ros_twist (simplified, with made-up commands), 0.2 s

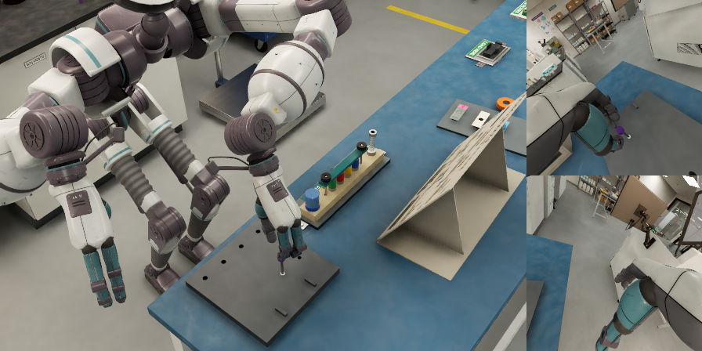R 703 -564 295, 0 1 -100, 86 -50 -1, 119, tips 21 -14 152, 30 130 154, 6 130 155. L 798 -232 118, -2 -1 -100, -98 21 2, 32, tips 22 -32 153, 33 -84 155, 9 -84 154. Base. Camera 1399 -837 1116, -53 51 -68, 74 67 -7

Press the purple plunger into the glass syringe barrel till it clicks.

right_twist: {linear: {x: 0.000, y: 0.000, z: 0.000}, angular: {x: 0.00, y: 0.00, z: 0.00}}
right_gripper: {position: 0.119}
right_thumb: {thumb_x: 0.000, thumb_y: 0.000, thumb_z: 0.000}
right_index: {index_x: 0.000, index_y: 0.000, index_z: 0.000}
right_middle: {middle_x: 0.000, middle_y: 0.000, middle_z: 0.000}
left_twist: {linear: {x: 0.000, y: -0.009, z: -0.023}, angular: {x: 0.00, y: 0.00, z: 0.00}}
left_gripper: {position: 0.032}
left_thumb: {thumb_x: 0.000, thumb_y: 0.000, thumb_z: 0.000}
left_index: {index_x: 0.000, index_y: 0.000, index_z: 0.000}
left_middle: {middle_x: 0.000, middle_y: 0.000, middle_z: 0.000}
cmd_vel: {linear: {x: 0.000, y: 0.000}, angular: {z: 0.00}}
